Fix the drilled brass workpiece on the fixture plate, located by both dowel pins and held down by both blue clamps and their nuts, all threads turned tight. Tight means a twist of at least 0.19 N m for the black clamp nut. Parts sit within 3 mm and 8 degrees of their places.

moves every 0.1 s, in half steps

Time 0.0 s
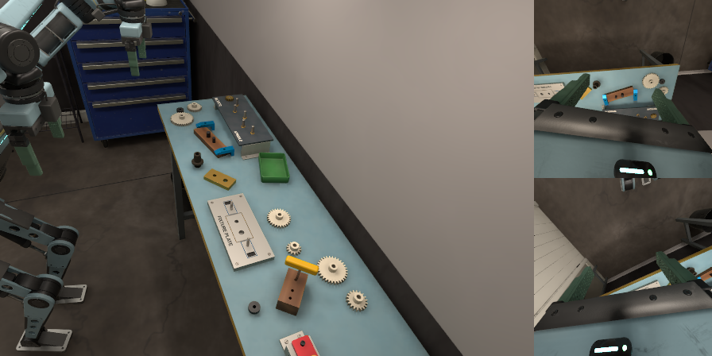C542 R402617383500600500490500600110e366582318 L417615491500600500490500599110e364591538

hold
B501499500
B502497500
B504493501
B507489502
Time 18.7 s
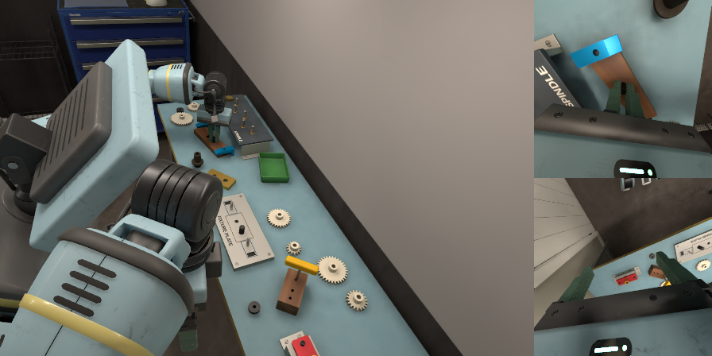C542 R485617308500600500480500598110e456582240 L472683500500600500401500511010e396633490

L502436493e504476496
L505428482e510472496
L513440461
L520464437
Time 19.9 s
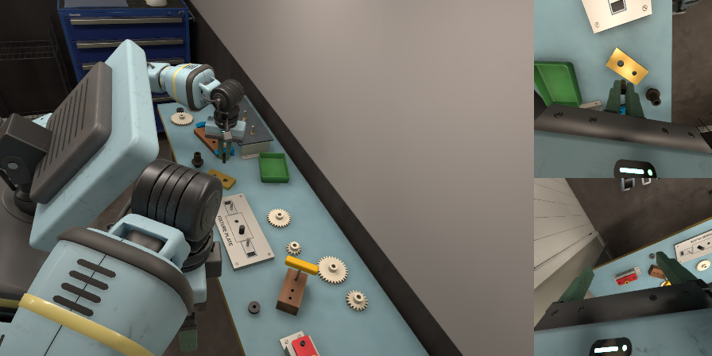C542 R485617308500600500480500598110e456582240 L486667453500600500400500508010e416621484

L531500402500498500500
L531500402500498500500
L530500401e564480460
L530500403499498499500e564480454
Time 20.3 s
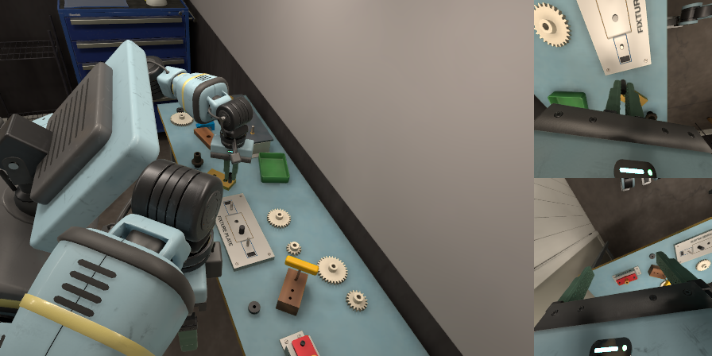C542 R485617308500600500480500598110e456582240 L493667431500600501400500506010e430617476

L528504408e561482451
L527510415500498500500
L522530430500498500500
L514548451
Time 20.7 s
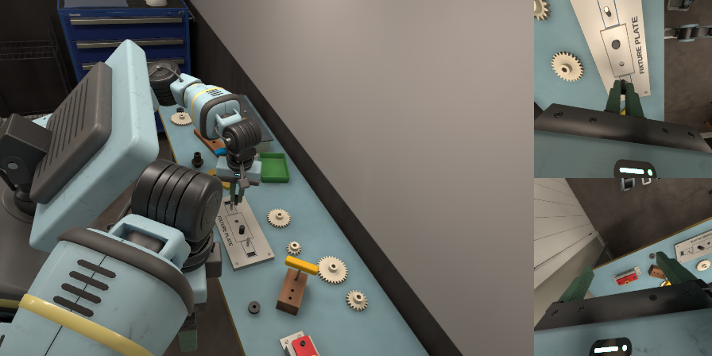C542 R485617308500600500480500598110e456582240 L499670413500600501400500505010e443615465

L506552475
L502544493
L500524500
hold
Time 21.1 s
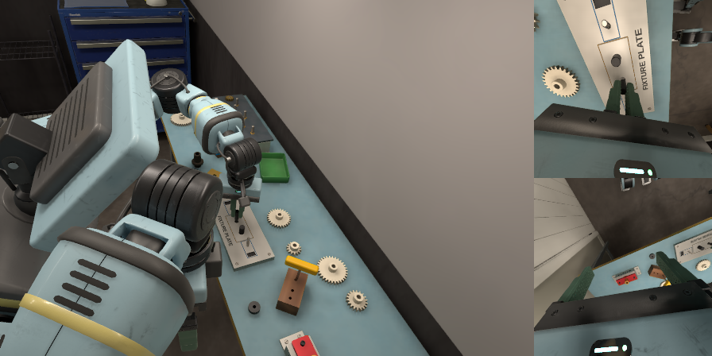C542 R485617308500600500480500598110e456582240 L500679409500600500400500505010e446619464

L500500500
hold
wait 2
L500506503
L500512503
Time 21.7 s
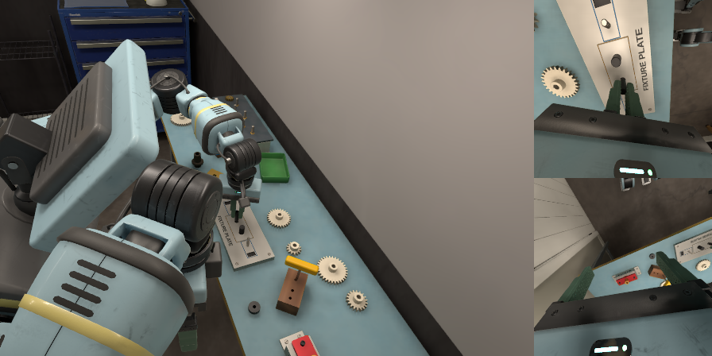C542 R485617308500600500480500598110e456582240 L500680410500600500400500505010e446619464

L501514501
L500512500
L500512500
L500512500
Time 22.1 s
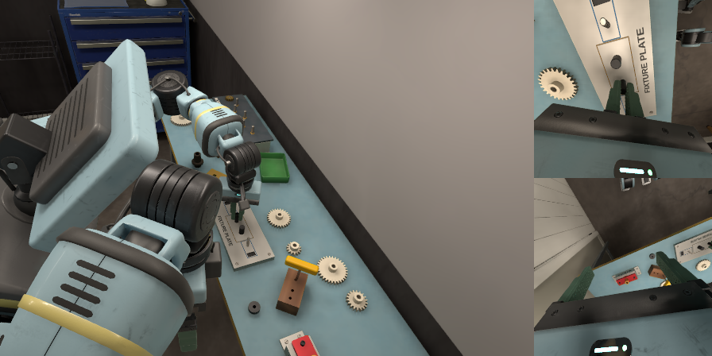C542 R485617308500600500480500598110e456582240 L500682409500600500400500505010e446621464

hold
hold
hold
L499506501
L499514501
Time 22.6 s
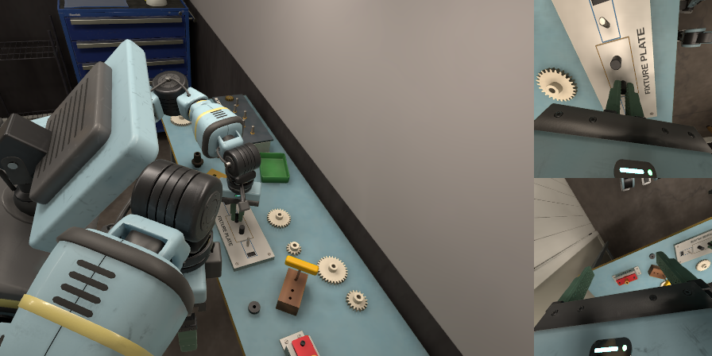C542 R485617308500600500480500598110e456582240 L500683409500600500400500505010e446621464

L499520501
L499520501
L500520500
L500524503
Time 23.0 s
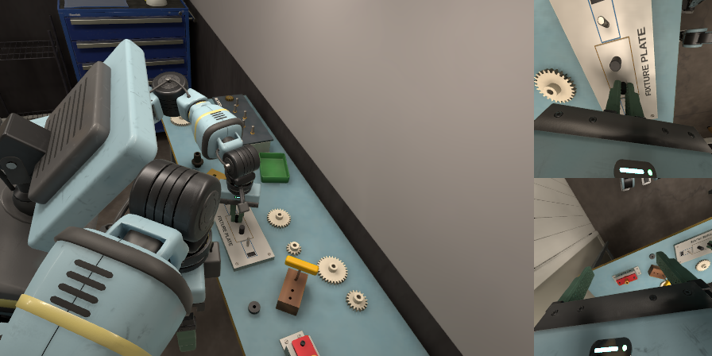C542 R485617308500600500480500598110e456582240 L500684409501600500400501505010e447622464

L500526503
hold
hold
L499524501
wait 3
L501502501
L501502501499500501514
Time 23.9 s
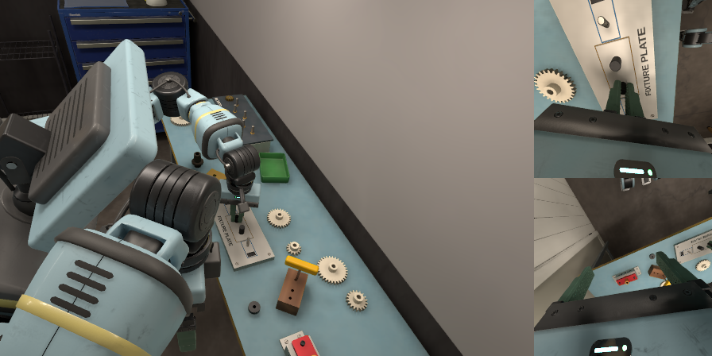C542 R485617308500600500480500598110e456582240 L500684409500600500400500505010e447622464

hold
L499500501500500500500
hold
hold
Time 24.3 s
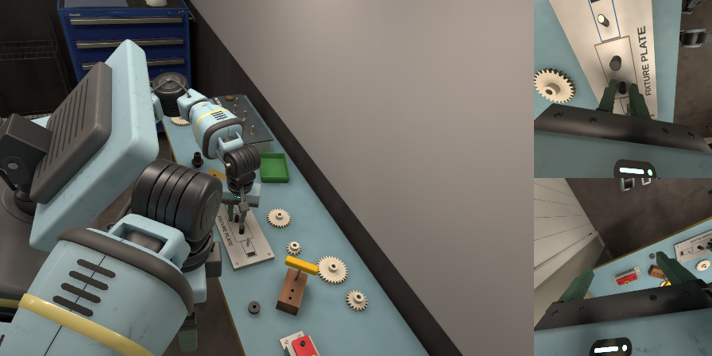C542 R485617308500600500480500598110e456582240 L500684410500600500400500504024e446622465

hold
L500478500
L498454504500496500500
L492442524500482500500
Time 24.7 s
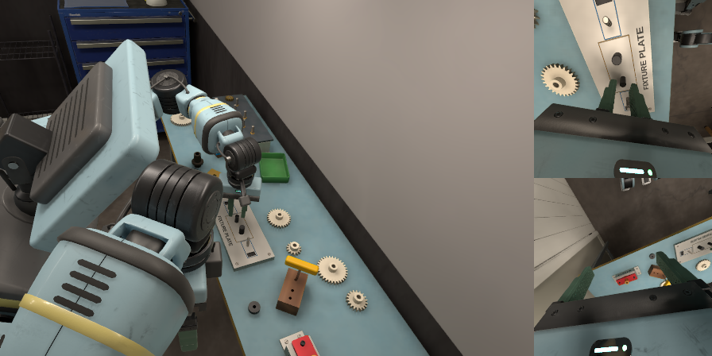C542 R485617308500600500480500598110e456582240 L499678411500600500400500501024e446620465

L483446546501466501538
L475466567500450500500
L469486584500440500500e438498547
L466498595501432501500e430502549
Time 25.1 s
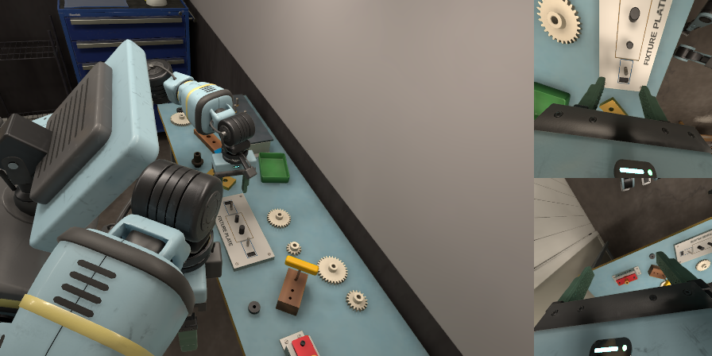C542 R485617308500600500480500598110e456582240 L493671427500600500407500462062e435618473

L463500598501428501500e428506546
L464502596500428500500e429514542
L466504592500432500500e432518536
L469520578501442501500e444520528
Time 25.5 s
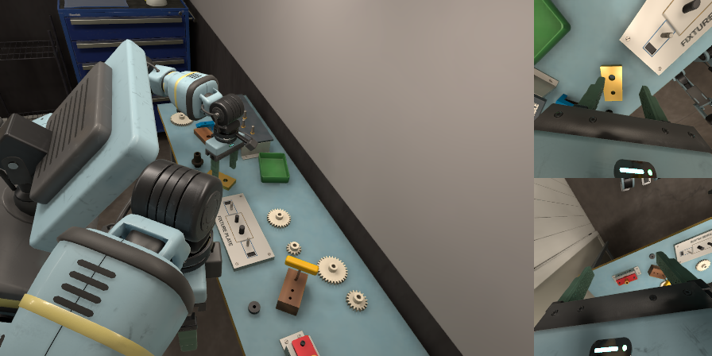C542 R485617308500600500480500598110e456582240 L486672447500600499440500420062e419620482

L477538560501454501500e458520520
L487546536500474500500e476518512
L494542514500490500500e490516507
L500526503e500514503
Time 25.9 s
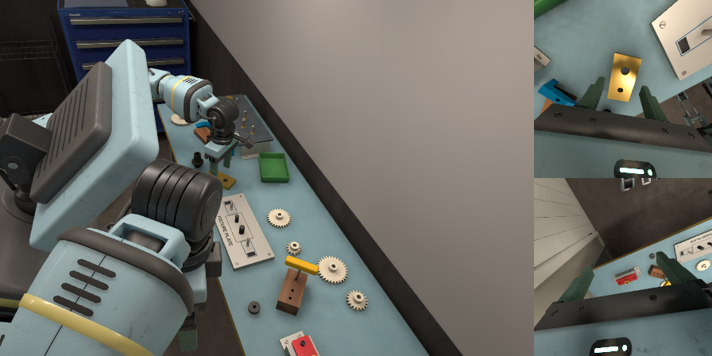C542 R485617308500600500480500598110e456582240 L483682454500600499455499411062e413625486

Le503506500
hold
hold
hold
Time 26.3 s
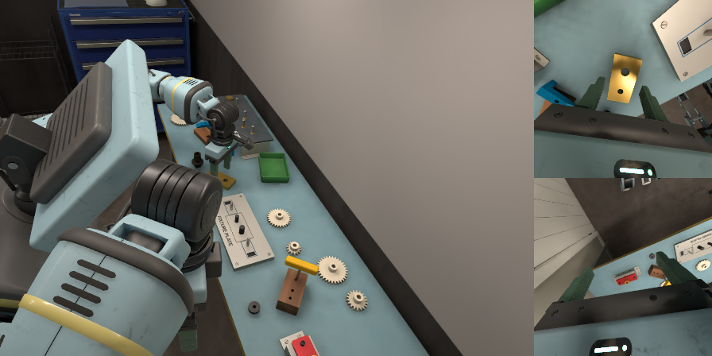C542 R485617308500600500480500598110e456582240 L483682454500600500454499411062e413625486

L497516500501498499500
L496532501
L499534501
L500528500
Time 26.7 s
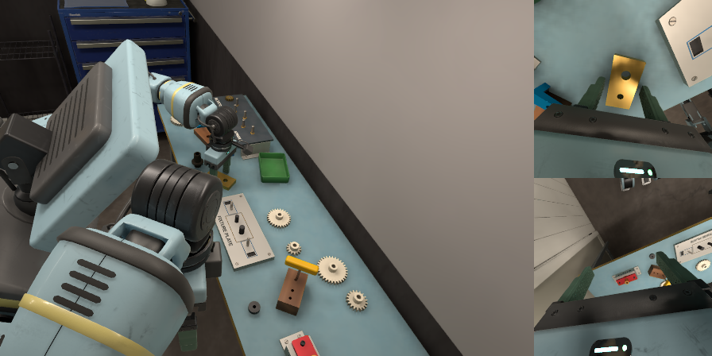C542 R485617308500600500480500598110e456582240 L483688454500600500455500411062e413627486

L500516500
hold
hold
L500500500500500500460
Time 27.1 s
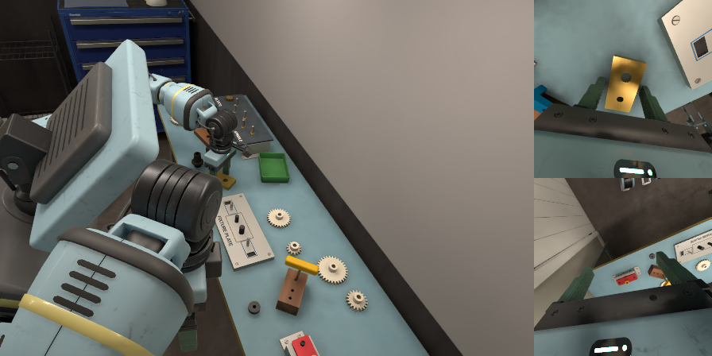C542 R485617308500600500480500598110e456582240 L483689454500600500455500411059e413628486

L500500500500500500460
L500500500500500500460
L500500500500500500490
L500500500500500500490
L500500500500500500490
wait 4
L500480500
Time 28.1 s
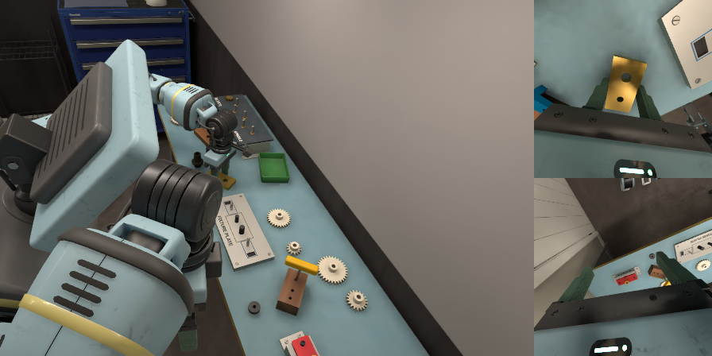C542 R485617308500600500480500598110e456582240 L483689455500600500455500411047e413628486

L500456500
L503428494
L506412483501506499500e506464492
L515428461500516500500e526462484
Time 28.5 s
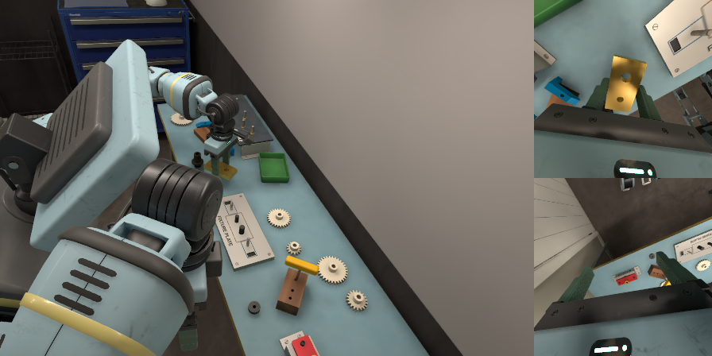C542 R485617308500600500480500598110e456582240 L483674452501600500452501412047e413624485

L525452439500524500500e546468476
L531478422500530500500e558476471
L534490413500534500500e563478465
L534496408500536500500e571484458
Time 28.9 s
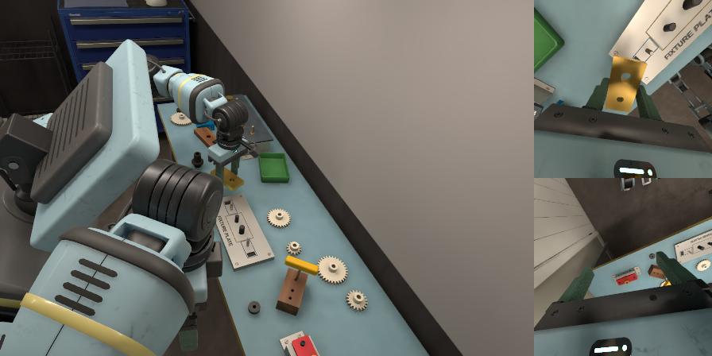C542 R485617308500600500480500598110e456582240 L491670434500600500433500426047e425618479

L534496411500536500500e568486456
L534496411500536500500e567488451
L534496411499534499500e563486447
L531504413499534499500e560494447
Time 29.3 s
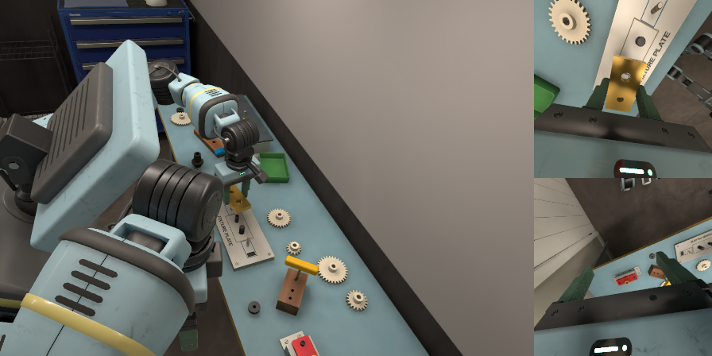C542 R485617308500600500480500598110e456583240 L498671414500600500415500447047e440615468

L528510425500530500500e554500449
L519522450500520500500e536506466
L509530475500510500500e519512485
L502520493e507510496
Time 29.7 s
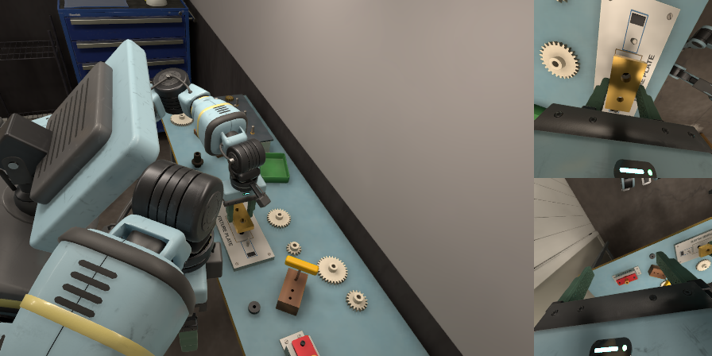C542 R485617308500600500480500598110e456582240 L502677405500600500409500459047e449617460

L501504499e499500501
hold
hold
L499494501500500500500
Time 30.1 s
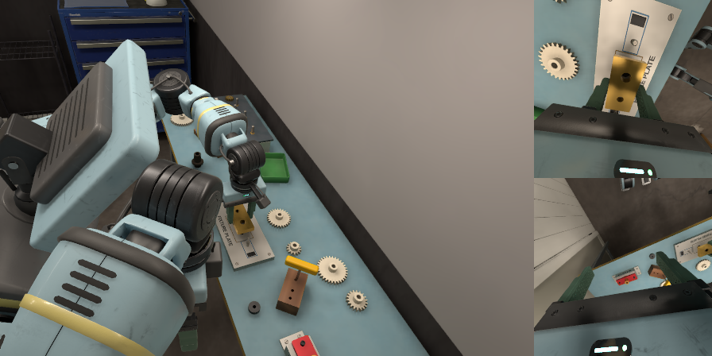C542 R485617308500600500480500598110e456582240 L502677405500600500409500459047e449617460

hold
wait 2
L500498500
L500504500500502500500
L499508499
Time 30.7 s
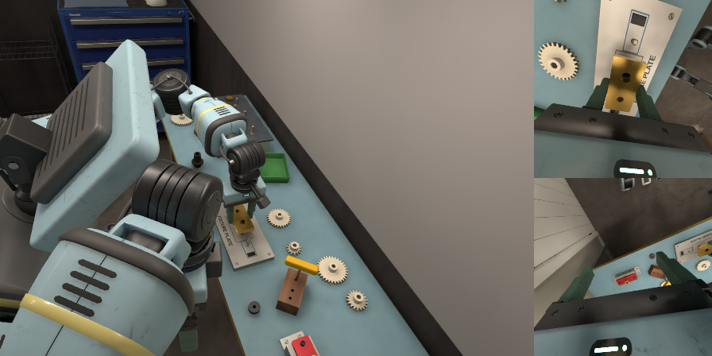C542 R485617308500600500480500598110e456582240 L502678405500600500409500459047e449617460

L497506500
L497506500
L500506500
L500508500
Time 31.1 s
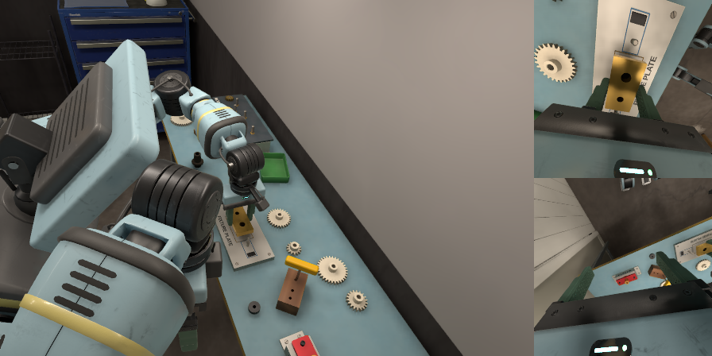C542 R485617308500600500480500598110e456582240 L502680405500600500409500460047e449618460

L500508500
L499506501
L499506501
L500506500
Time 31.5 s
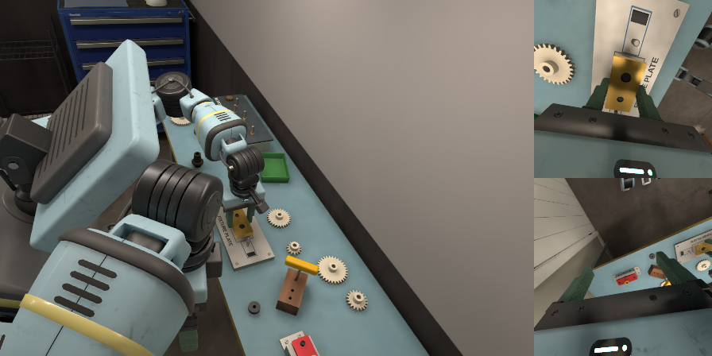C542 R485617308500600500480500598110e456582240 L502682405500600500409500460047e449620461

L500508500
L500508500
L499506499
L499506499
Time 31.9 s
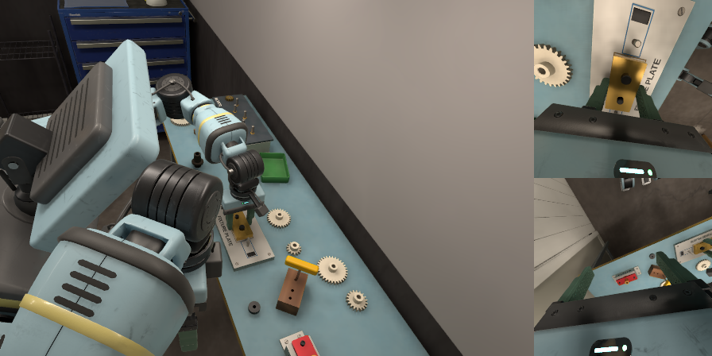C542 R485617308500600500480500598110e456582240 L502685405500600500409500459047e450621460

L500506500
L500506500
L500510500
L500514500
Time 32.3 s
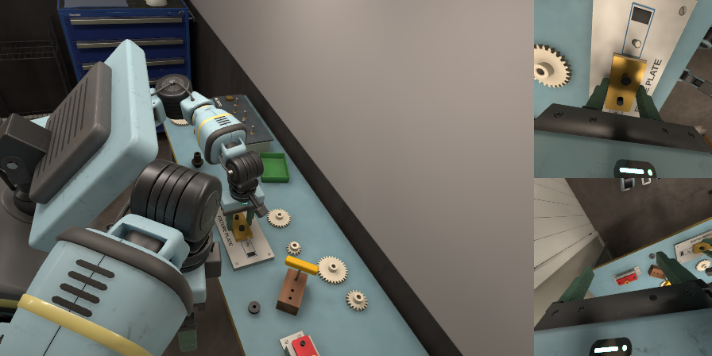C542 R485617308500600500480500598110e456582240 L502685405500600500409500460047e450621460

L499516501
hold
L500496500
hold
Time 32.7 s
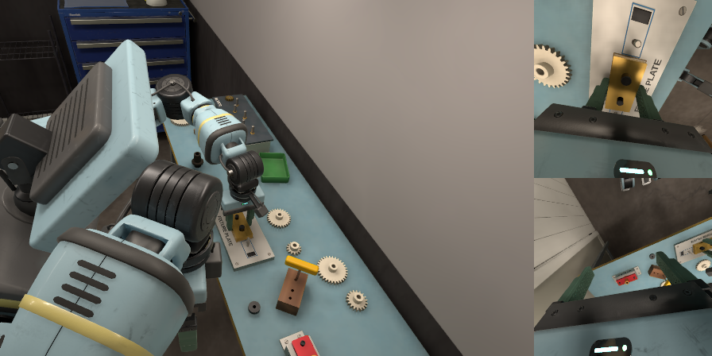C542 R485617308500600500480500598110e456583240 L502685405500600500409500460047e450621461

hold
hold
hold
hold
L500500500500500500513
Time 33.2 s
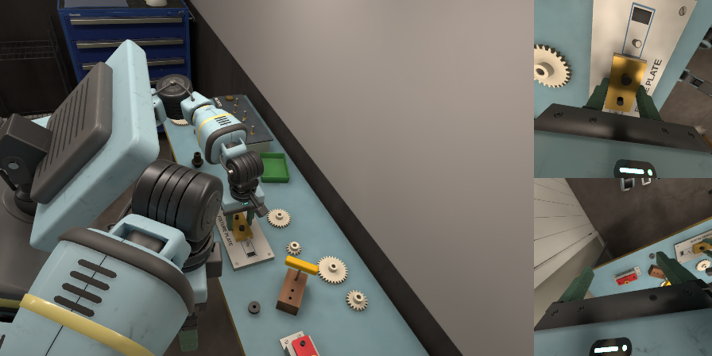C542 R485617308500600500480500598110e456582240 L502685405500600500409500460047e450621461

hold
hold
hold
hold
L497502500
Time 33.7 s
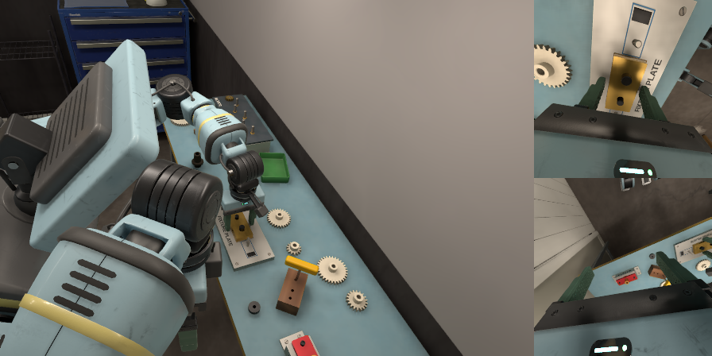C542 R485617308500600500480500598110e456582240 L502685405500600500409500460060e450621461

hold
hold
hold
L501478501
L500454503500498500500
